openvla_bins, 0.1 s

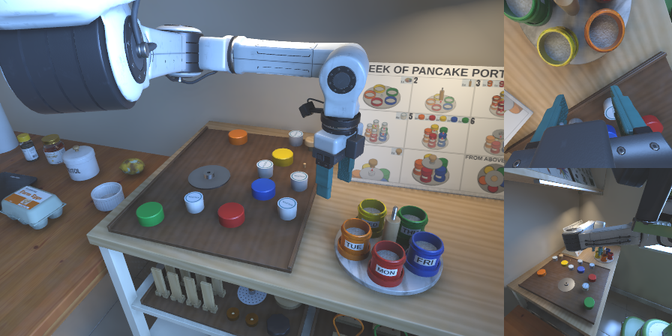R 166 30 710, 5 84 54, -70 41 -58, 64. Base. Camera 531, -5 -84 -54

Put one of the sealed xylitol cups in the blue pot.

120 127 130 127 116 120 173 128 128 128
